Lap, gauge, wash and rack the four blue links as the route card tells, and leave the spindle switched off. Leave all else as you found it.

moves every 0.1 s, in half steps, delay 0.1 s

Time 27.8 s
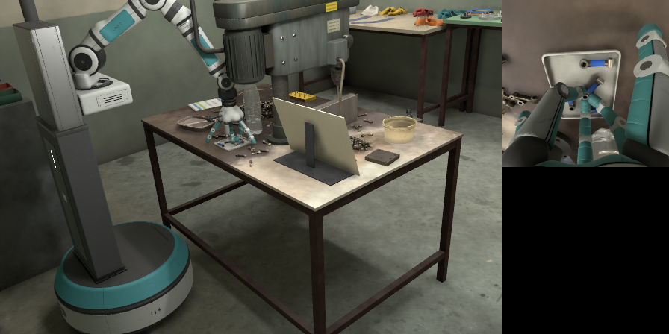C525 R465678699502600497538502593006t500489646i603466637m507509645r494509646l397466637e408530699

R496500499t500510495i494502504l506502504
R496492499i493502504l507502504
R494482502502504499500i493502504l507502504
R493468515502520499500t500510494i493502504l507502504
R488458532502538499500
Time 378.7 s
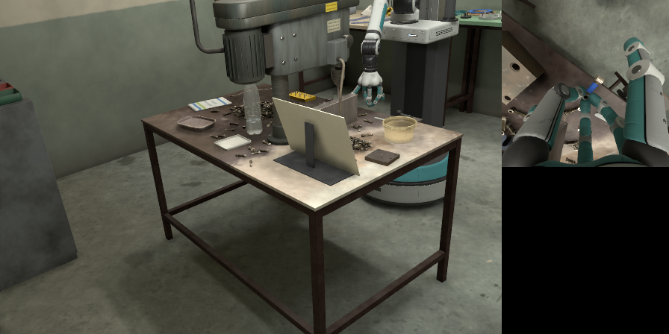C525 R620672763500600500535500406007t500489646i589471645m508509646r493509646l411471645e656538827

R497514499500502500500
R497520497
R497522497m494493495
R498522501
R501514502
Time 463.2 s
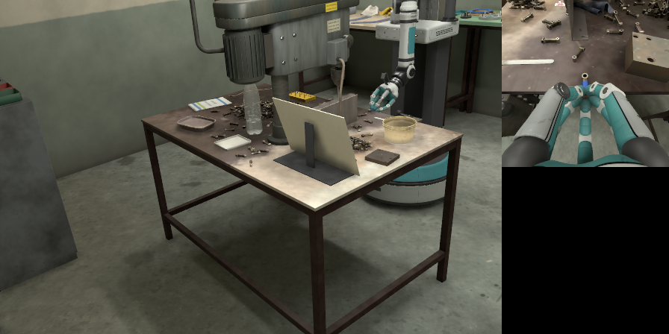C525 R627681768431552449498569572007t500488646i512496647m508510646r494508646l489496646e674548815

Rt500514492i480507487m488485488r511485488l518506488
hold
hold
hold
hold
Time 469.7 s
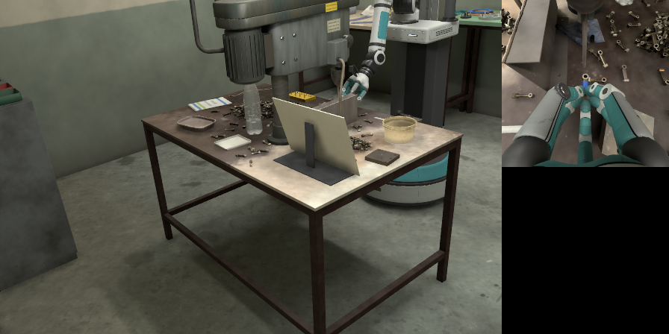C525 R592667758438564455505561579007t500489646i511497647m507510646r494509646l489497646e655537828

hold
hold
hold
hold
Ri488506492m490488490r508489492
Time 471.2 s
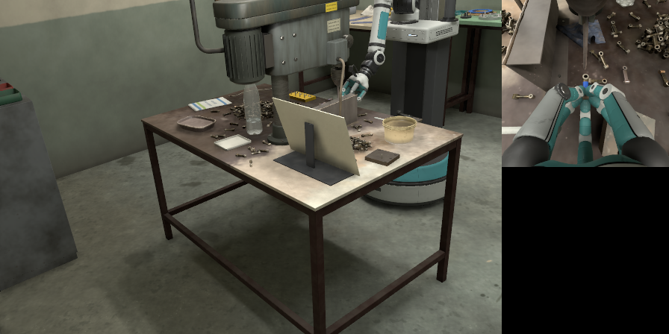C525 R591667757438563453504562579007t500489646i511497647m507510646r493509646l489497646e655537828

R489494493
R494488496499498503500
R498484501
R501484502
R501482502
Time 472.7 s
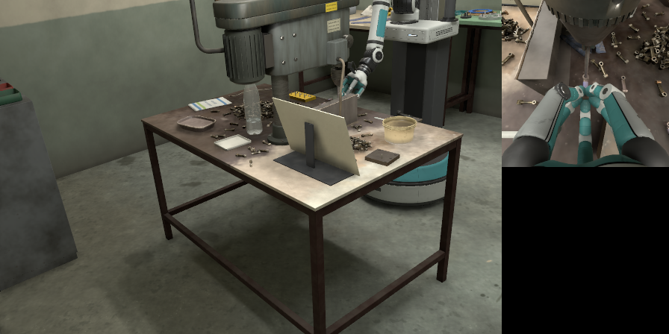C525 R590663755438561451500562578007t500489646i511497647m507510646r493509646l489497646e655536830

R501496502
R501488502
R501480504
R501474504
R501470504
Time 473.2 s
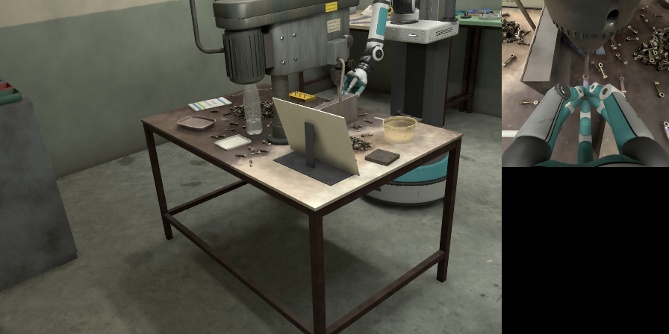C525 R590660756438561451500562578007t500489646i511497647m507510646r494509646l489497646e655534830

hold
R501498504
R501516504
R501522504t500510494i486507491m489486489r510488491l516506489
R501516504t500511494i484507490m488485488r511487490l517507488
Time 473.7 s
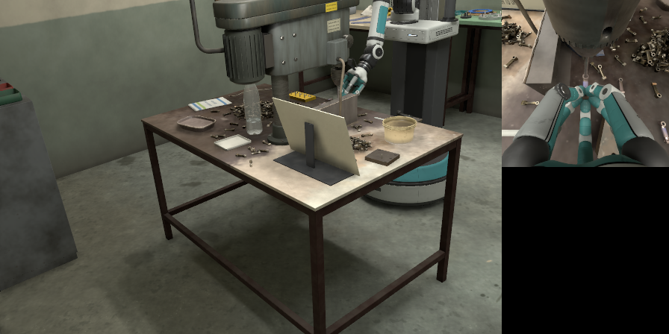C525 R590659756438561451500562578007t500489646i511497647m507510646r494509646l489497646e656533831

R501502504t500512493i483508488m487483486r512485488l519507486
R501484504
R503472503
R503476503
hold
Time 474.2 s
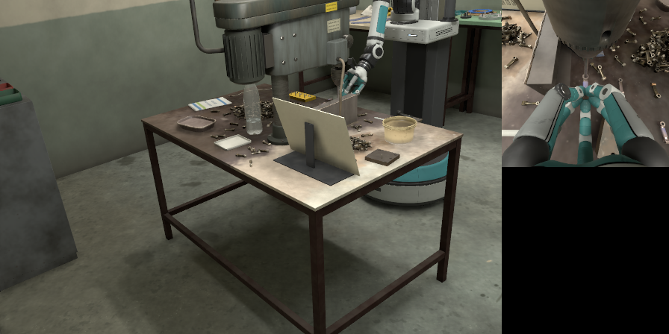C525 R590658756438561451500562578007t500489646i511497647m507510646r494509646l490497646e656532831

R501508504
R501522504
R501522504
hold
R503490503
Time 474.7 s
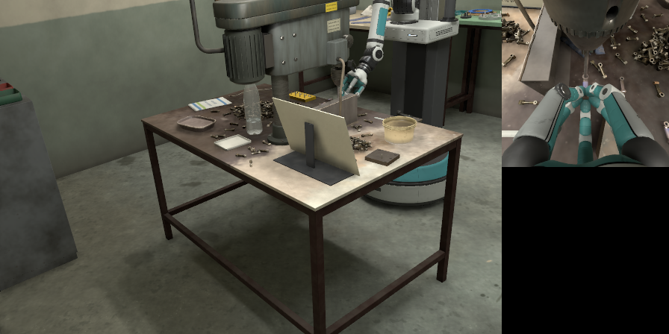C525 R590661756438561451500562578007t500489646i511497647m507510646r494509646l490497646e655534830

R503474503
R503472503
R501482504
R501502504
R501518504
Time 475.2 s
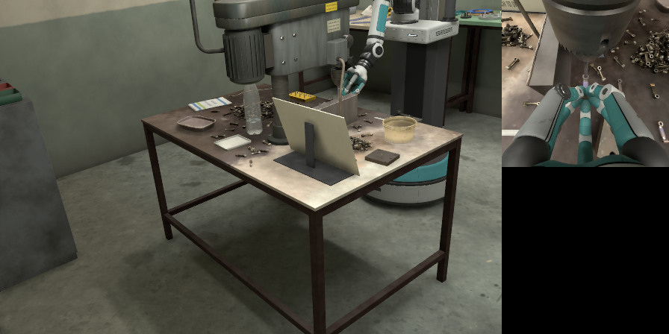C525 R590657756438561451500562578007t500489646i511497647m507510646r494509646l490497646e656531832

R503524503
R503516503
R501496504
R501478504
R503472503
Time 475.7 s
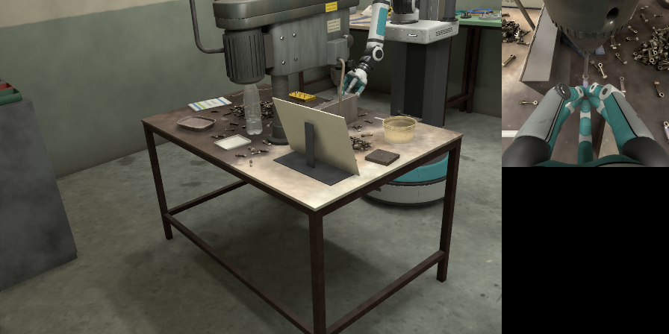C525 R590660756438561451500562578007t500489646i511497647m507510646r494509646l490497646e655534830

R503478503
R501496504
R501514504
R501524504
R503520503
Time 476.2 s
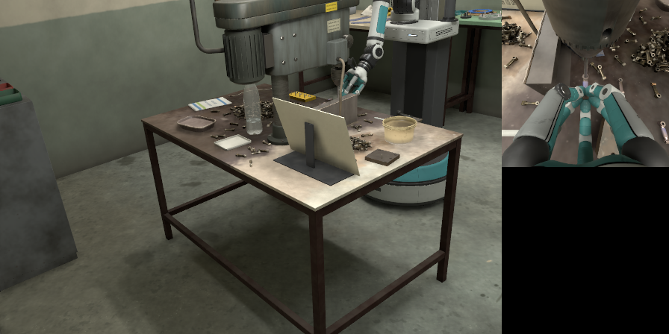C525 R590659756438561451500562578007t500489646i511497647m507510646r494509646l490497646e656533831

R503502503l518508487
R501484504
R501474504
R501474504
R503490503
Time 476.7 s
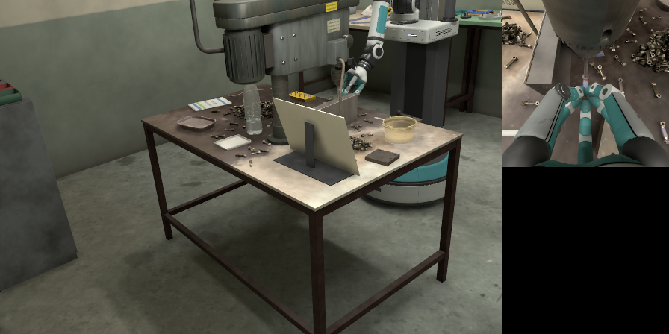C525 R590658756438561451500562578007t500489646i511497647m507510646r494509646l489497646e656532831

R503508503
R501522504
R501524504
R501508504
R503490503
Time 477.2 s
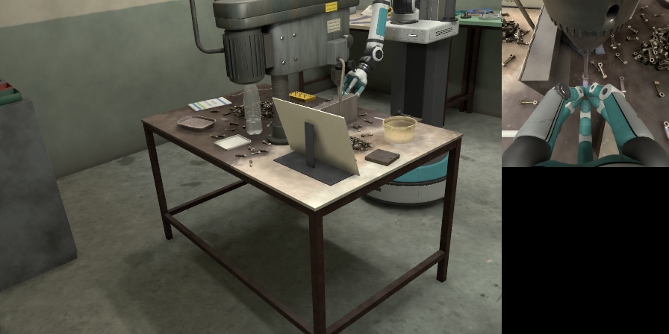C525 R590661756438561451500562578007t500489646i511497647m507510646r494509646l489497646e655534830

R503474503
R501472504t500510494i485508490m487485487r512486489l516507489
R501484504t500512493i483508488m486484485r513485487l518507487
R501502504m486483485
R503518503
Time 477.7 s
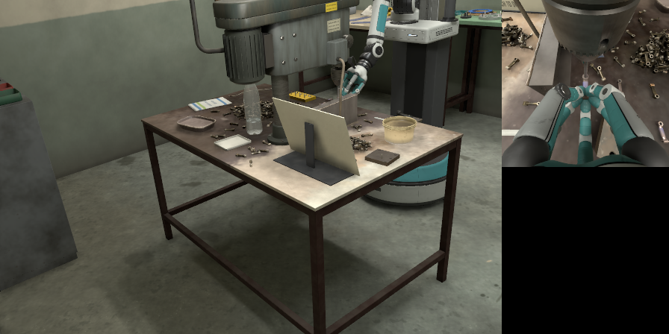C525 R590657756438561451500562578007t500489646i511497647m507510646r494509646l489497646e656531832

R503524503
R501514504
R501498504
R503480503
R503472503
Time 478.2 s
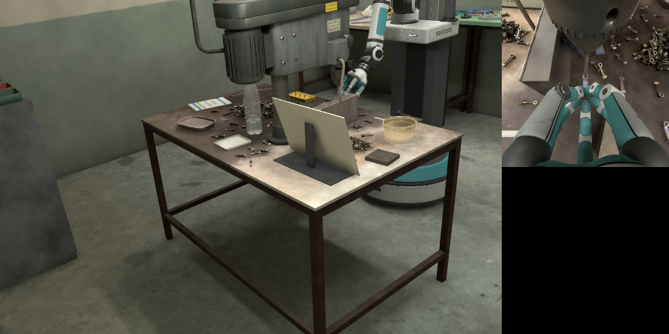C525 R590660756438561451500562578006t500489646i511497647m507510646r494509646l489497646e655534830

R501480504
R501494504
R501512504
R501526504
R501532502
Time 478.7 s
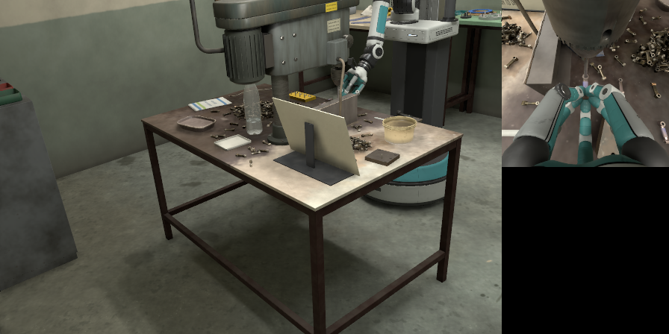C525 R590659756438561451500562578006t500489646i511497647m507510646r494509646l489497646e656532831

R501532502
R504528505
R507522508t500507496i489506493m489488490r508489492l513505492
R512512511i488507492m489487489r509489491l513506491
R512504511i489507493m489487490l513505492
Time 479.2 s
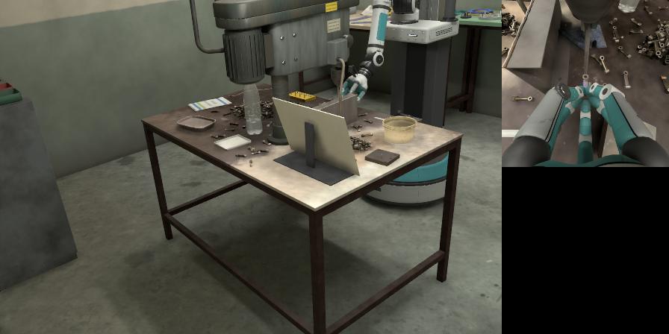C525 R591667757438561451500562578007t500489646i511497647m507510646r494509646l489497646e654538828

R507500508
Rr509489492
hold
hold
hold
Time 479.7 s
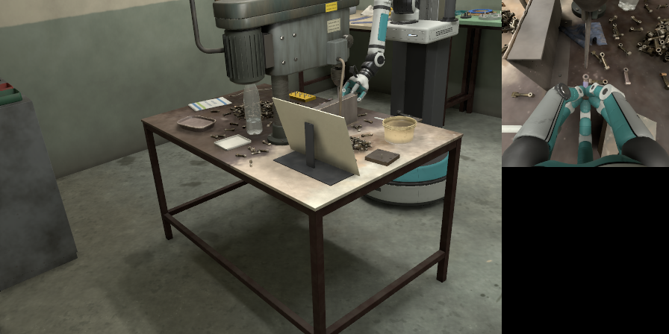C525 R592668757438561451500562578007t500489646i511497647m507510646r493509646l489497646e655538828

hold
hold
hold
hold
hold
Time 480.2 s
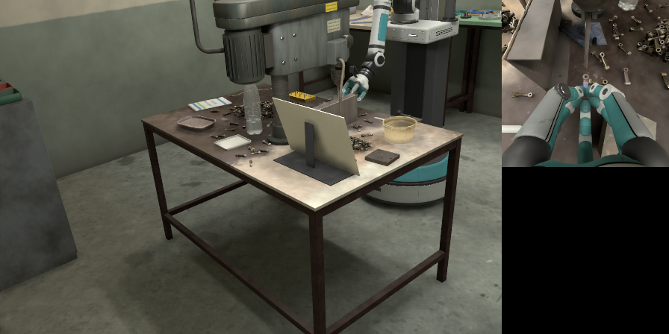C525 R592668757438561451500562578007t500489646i511497647m507510646r493509646l489497646e655538828

hold
hold
hold
hold
hold
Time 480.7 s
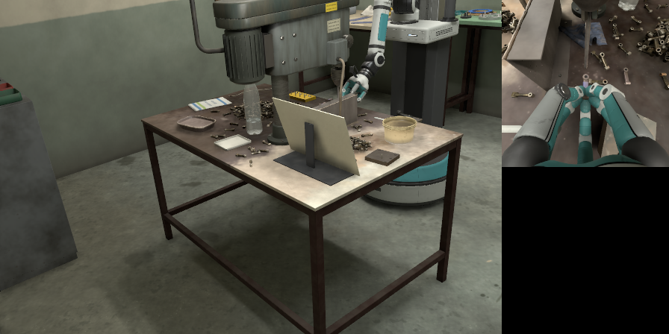C525 R592668757438561451500562578007t500489646i511497647m507510646r493509646l489497646e655538828

Ri489506493m489486489l513506491
hold
hold
hold
hold
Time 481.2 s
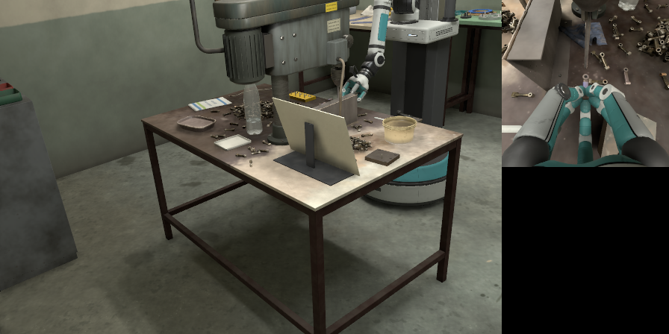C525 R592668757438561451500562578007t500489646i511497647m507510646r493509646l489497646e655538828

hold
hold
hold
hold
hold
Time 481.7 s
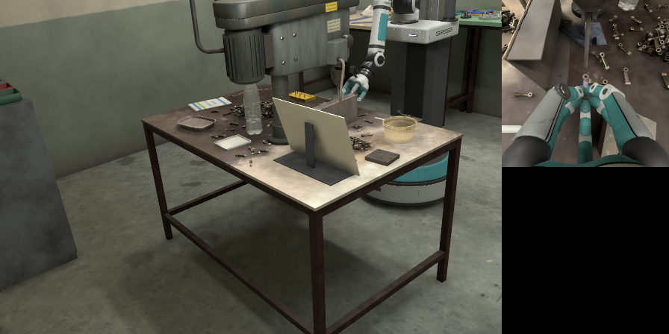C525 R592668757438561451500562578007t500489646i511497647m507510646r493509646l489497646e655538828

hold
hold
hold
hold
R507498508
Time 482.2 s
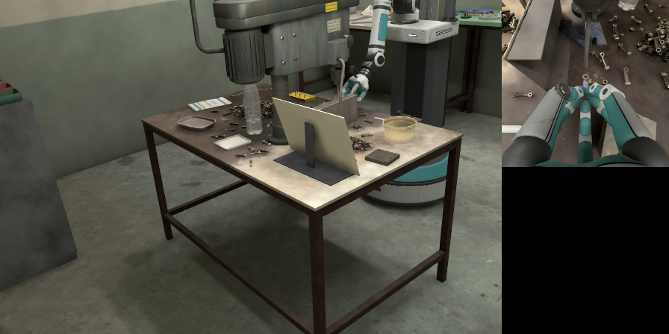C525 R592668757438561451500562578007t500489646i511497647m507510646r493509646l489497646e655538828

R515498514
R526496521
R537498528
R550504529
R564510527499502504500
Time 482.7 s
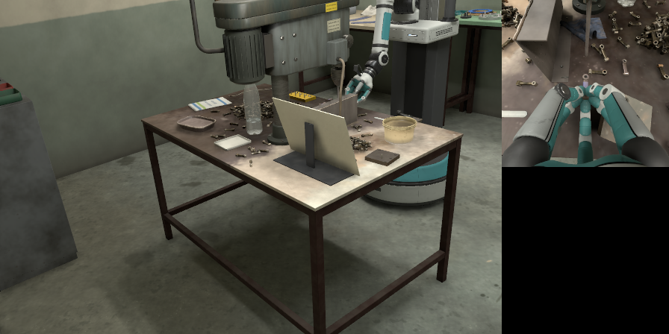C525 R599668762438561451500562578007t500489646i511497647m507510646r493509646l489497646e657536828

R577516522498504507500
R587522515496504508500
R584524512495502510500
R575522510497502510500
R549518509498502505500
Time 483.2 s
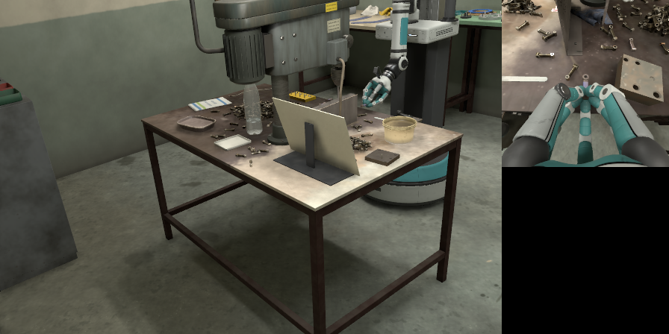C525 R620674767433555451497564577007t500489646i511497647m507510646r493509646l489497646e669539821

R525514504
R514516504
R513520502498500501500
R510520503
R503516503
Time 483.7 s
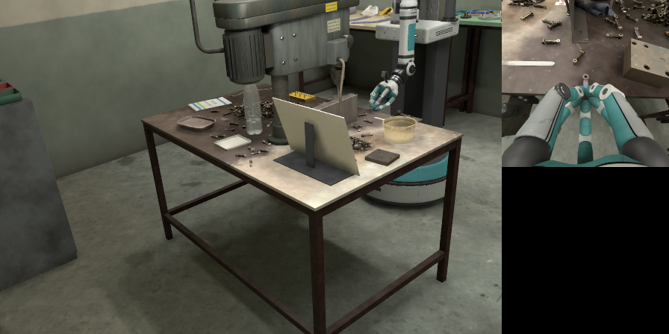C525 R627679767431553451497565576007t500489646i511497647m507510646r493509646l489497646e674545816

R501508502
Rt500505498i491504495m492489492r508491494l510505494
R501500502t500502499i497502498m497496497r503497498l503502498
Rt500499500i501500500m500501500r500500499l499500500
Rr500501500
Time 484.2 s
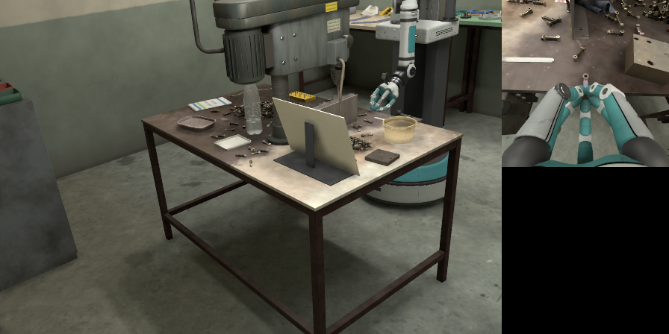C525 R627681768431553451497566575008t500488647i511497647m507510646r493509647l489497646e675547815

Rm500501500r499501500
Rt500499500i501500500l499500500
Rt500497499i503499499m501502499r498502499l497499499
Rt500492499i508497499m504506499r496505499l493498499
Rt500492500i509497500m504506500r496505500l493498500
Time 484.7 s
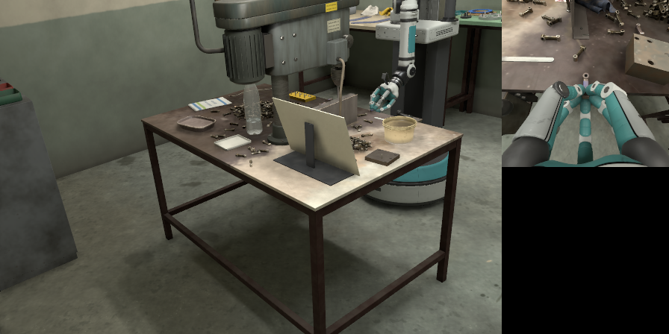C525 R627681768431553451497565576013t500485646i514496646m509513646r492511646l486496646e675547815

Rt500495501i506498501m503504501l496498501
Ri502499501m501501501r498502501
Ri499500500
Rt500501500
Rr500501500
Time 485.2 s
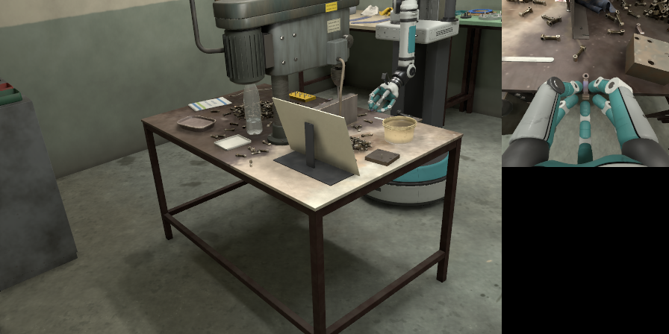C525 R627681768431553451497565576025t500479647i521494647m512517647r488516646l481493646e674547815

hold
hold
hold
hold
hold
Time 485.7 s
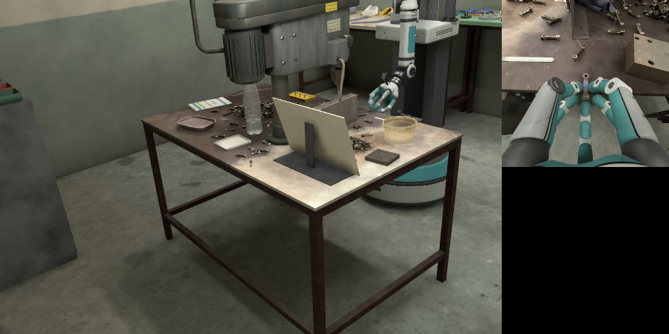C525 R627681768431553451497565576025t500480647i520494647m512517647r488517646l481493646e674547815

hold
hold
hold
R504494505
R509490508
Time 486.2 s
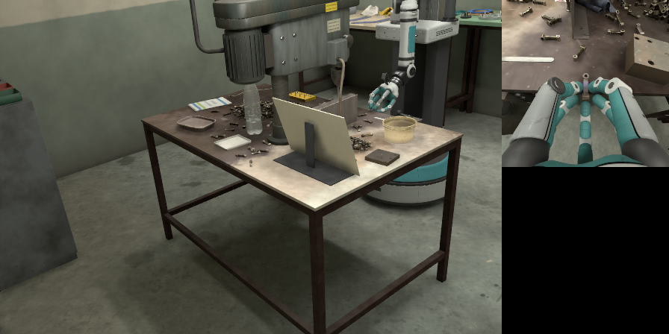C525 R627681768431553451497565576025t500480647i520494647m512517647r488517646l481493646e674547815

R515482512
R520478514
R517482513
R510486511
R497480510
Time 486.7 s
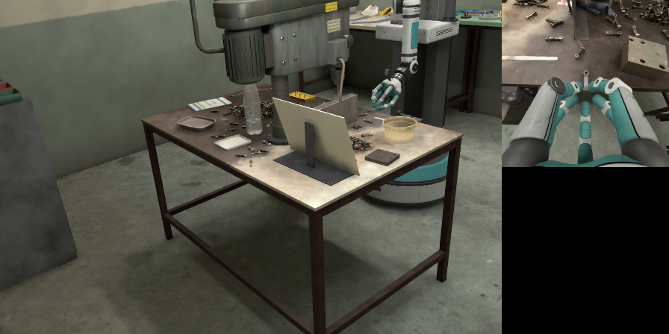C525 R631677770431553451497565576025t500480647i520494647m512517647r488517646l481493646e677543817

R484468510
R472448512
R465436514
R471444514
R480462511
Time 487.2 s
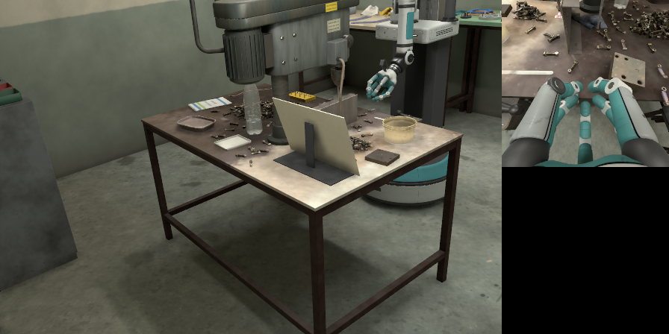C525 R626666773431553451497565576025t500480647i520494647m512517647r488517646l481493646e674533823

R489480506501502502500
hold
R500498500500500500500
R501498502
hold
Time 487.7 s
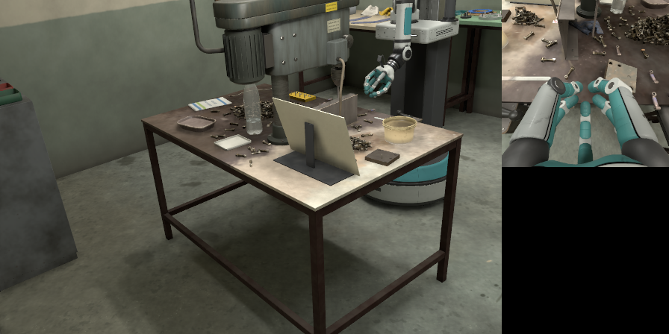C525 R623662774431553451497565576025t500480647i520494647m512517647r488517646l481493646e673529826

hold
hold
Rt500495502i506498502m503503502r497504502l493498503
Rt500477506i531490507m513518506r487518506l468490507
Rt500457506i565478500m526536506r474536506l434479500
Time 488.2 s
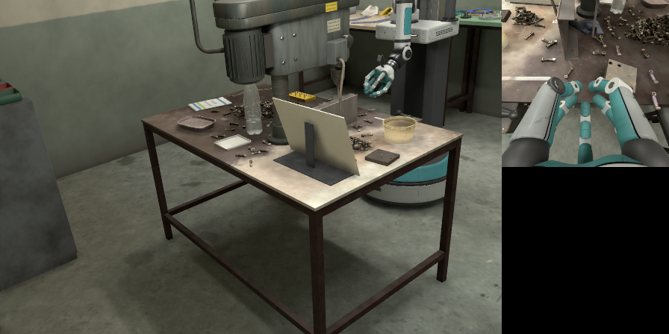C525 R623661774431553451497565576030t500477648i523493648m513519648r487519647l477492648e673529826

Rt500442499i580474484m530540502r471540502l420474484
Rt500456495m529540495r471540495l441481480
Rt500471493m519526493r481526493l469490483
Rt500487496i512496491l488496491
Ri509497493l491497492
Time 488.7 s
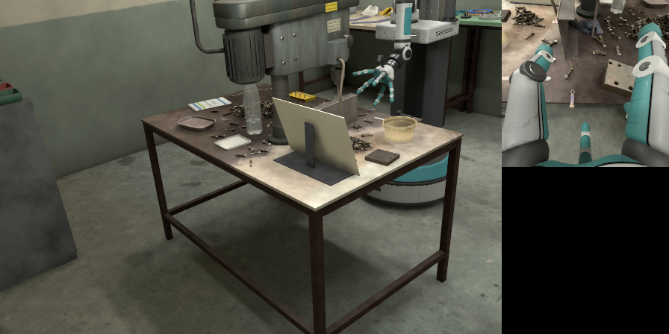C525 R623661774431553451497565576157t500412648i606466635m550569649r450569648l395466636e673529826

hold
Rt500501500
hold
hold
hold
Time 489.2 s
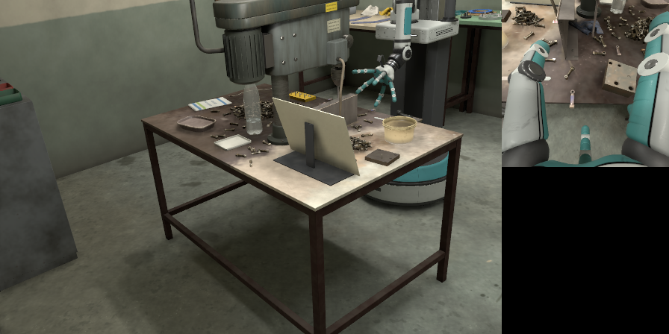C525 R623661774431553451497565576158t500410647i613464629m553573647r447573647l387463629e673529826

R500498500505494502500t500502500m499498500r501498500
R501496497514488504500t500506500m497495500r504495500
R500494494523478507500t500509500m495493500r505493500
R499494490533468510500t500510500m494492500r506492500
R499492490537462511500t500509500m494492500r506492500
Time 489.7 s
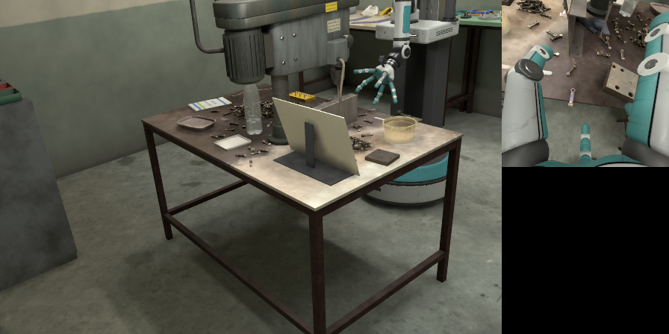C525 R623661772435557450484554583148t500418647i613464629m549566647r452566647l387463629e673527828

R501490489540460512500t500507500m494492500r506491500
R501488489538458512500t500506500m494492500r506491500
R501490489536456513500t500505500m494492500r507491500
R501488491535454516500t500506500m494491500r507491500
R501486491535452516500t500507500m494491500r507491500
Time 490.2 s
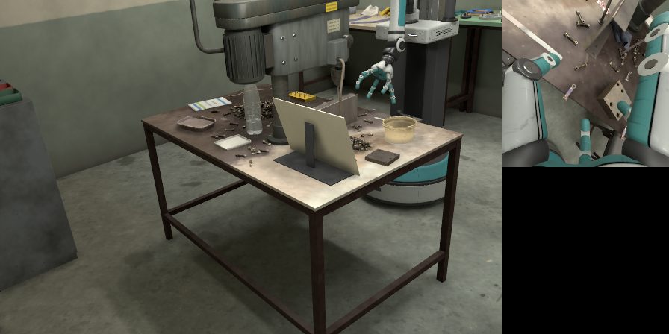C525 R624660769447568450445518582120t500429647i613464629m540554647r461553647l387463629e670522833

R501484491534450514500t500508500m493491500r507491500
R502484493532450514500t500508500m493491500r507491500
R501484496531450517500t500508500m493491500r507490500
R501484496531448517500t500508500m493491500r507490500
R501484496529446516500t500508500m493491500r507490500
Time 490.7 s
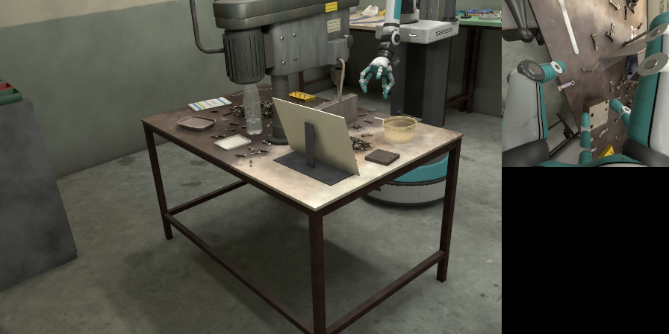C525 R624656766460577451413485547090t500441647i613464629m530541647r471540647l387463629e669517839

R499482498527446516500t500509500m493490500r507490500
R500486500527446516500t500510500m493490500r507490500
R501490497527446516500t500511499m493490499r507490499
R500502494526446514500t500511499m493490499r507490499
R501514491525448511500t500511500m493490500r507491500
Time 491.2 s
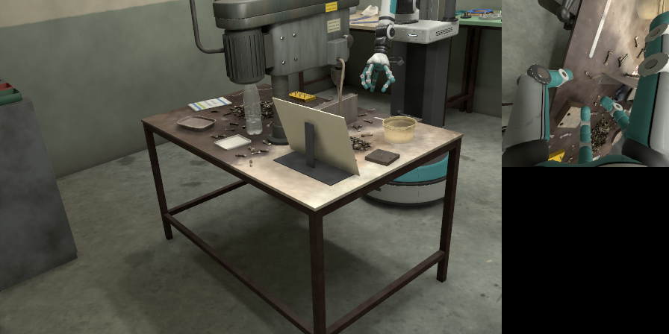C525 R625653765472584454407465492056t500456647i613464629m520527647r482525647l387463629e668514842

R504518492523454507500t500511500m493490500r506491500
R504518492519460506500t500511500m497496500r503496500
R502518493519460506500t500511500m497496500r503496500
R501520496521454506500t500511500m498497500
R499522496522450507500m499498499r501499499
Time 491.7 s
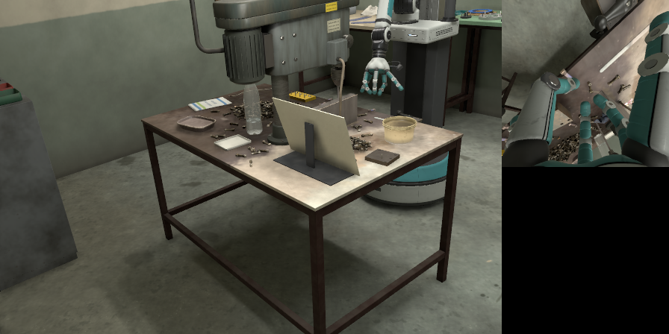C525 R626659762482591463421464450031t500471647i613464629m513518647r488517647l387463629e665519839

R498522494522448507500t500507496i498501502m494492496r505493496l503501503
R496520495521446506500t500501500i500499500m499499500r500499500l500500501
R495518498518446504500t500501500m500501500r500501500
R492516501518448504500t500506498i498501502m498498498r502498498l502501502
R490516501520448504500t500499501i500501500m501501501r499502501l500500499
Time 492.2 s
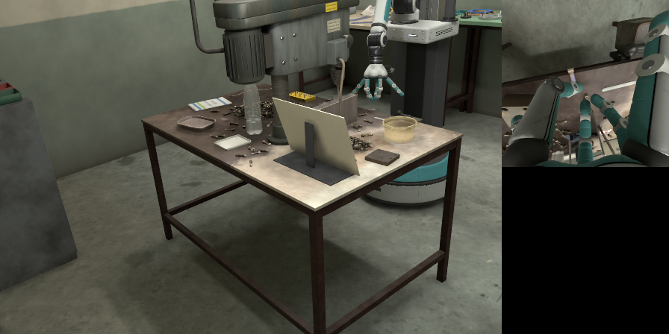C525 R625666761494597477463476410020t500480646i613463629m510514646r490514646l388463630e661526834

R490516501520446504500t500499501i501500499m501502501
R487514500518446502500t500502499i499500500m499498499r501498499l498499498
R484510501517448501500t500499501i501499499m501501501r499501501l496499497
R482510504517452501500t500501500m500499500r500499500
R486508503513458502500t500503499i498501502m498498499r502498499l499500499
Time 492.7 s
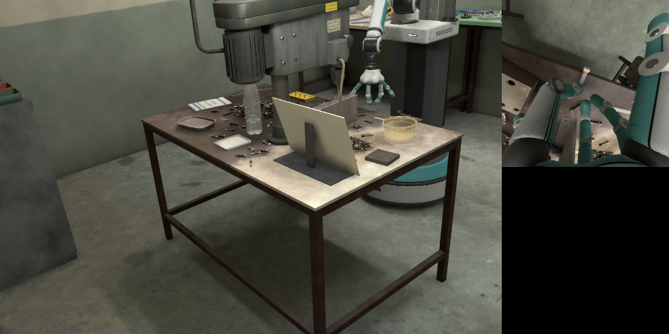C525 R621670761499600493513493401018t500482646i612463630m510513646r491513646l389464631e657534829

R490506501509470501500t500500501i500501500m501501501r499501501l499499498
R494502502506482500500t500499501i500500499
Ri502499498
hold
Rl499500500
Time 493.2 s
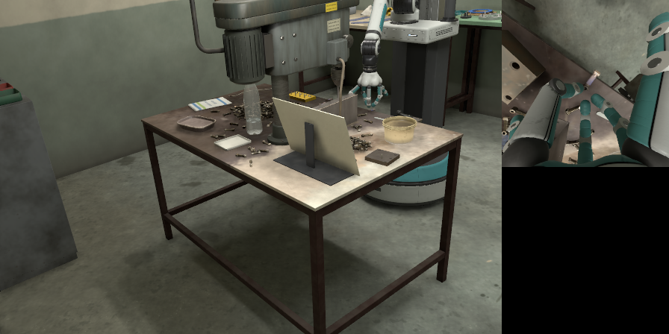C525 R619672762500600500533500405020t500482647i613463629m511514647r490514647l388463629e656539827

hold
hold
hold
hold
hold
